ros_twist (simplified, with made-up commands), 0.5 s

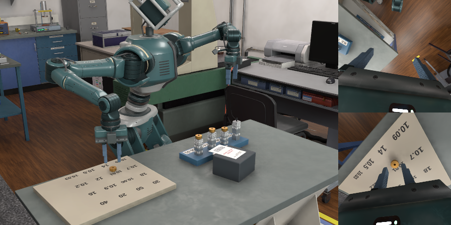R 155 -569 67, -1 -1 -100, 82 57 -1, 36. L 381 169 210, 0 0 -100, 0 100 0, 110. Base. Camera 879 -1665 678, -39 86 -32, 91 41 -1

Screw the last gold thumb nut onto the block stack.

right_twist: {linear: {x: -0.001, y: 0.001, z: -0.043}, angular: {x: 0.00, y: 0.00, z: 0.00}}
right_gripper: {position: 0.036}
left_twist: {linear: {x: 0.000, y: 0.000, z: 0.000}, angular: {x: 0.00, y: 0.00, z: 0.00}}
left_gripper: {position: 0.110}
cmd_vel: {linear: {x: 0.000, y: 0.000}, angular: {z: 0.000}}
